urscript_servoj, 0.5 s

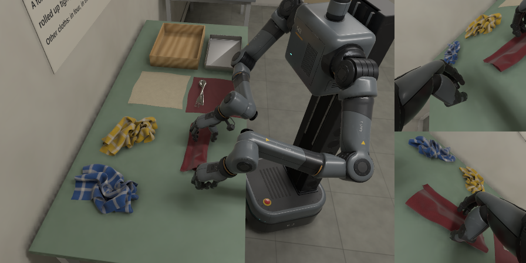R joints 41 7 -65 90 3 -99 93, 524 84 56, 0 1 -100, 93 -36 0, 53, tips 17 12 124, 27 81 125, 6 82 124, -16 83 121. L joints 9 50 -7 109 53 -67 1, 575 336 108, 1 0 -100, -93 37 -1, 18, tips 17 -29 124, 25 -64 125, 6 -64 125, -13 -40 66. Torso joints 667. Base. Camera 729 864 963, -15 -66 -73, -98 21 1
servoj([0.7200, 0.1297, -1.1350, 1.5624, 0.0530, -1.7356, 1.6258]) # right
rq_move(113) # right
set_thumb([0.017, 0.012, 0.124]) # right
set_index([0.027, 0.081, 0.125]) # right
set_middle([0.006, 0.082, 0.124]) # right
set_ring([-0.016, 0.083, 0.121]) # right
servoj([0.1599, 0.8773, -0.1286, 1.9071, 0.9179, -1.1766, 0.0130]) # left
rq_move(207) # left
set_thumb([0.017, -0.029, 0.124]) # left
set_index([0.025, -0.064, 0.125]) # left
set_middle([0.006, -0.064, 0.125]) # left
set_ring([-0.013, -0.040, 0.066]) # left
set_torso([0.667])
set_base([0.000, 0.000, 0.0000])

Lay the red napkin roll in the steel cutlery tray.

servoj([0.7136, 0.1251, -1.1450, 1.5387, 0.0467, -1.7127, 1.6340]) # right
rq_move(114) # right
set_thumb([0.017, 0.011, 0.124]) # right
set_index([0.027, 0.082, 0.125]) # right
servoj([0.1606, 0.8779, -0.1282, 1.9058, 0.9201, -1.1782, 0.0121]) # left
set_thumb([0.017, -0.030, 0.123]) # left
set_base([0.000, 0.000, 0.0002])
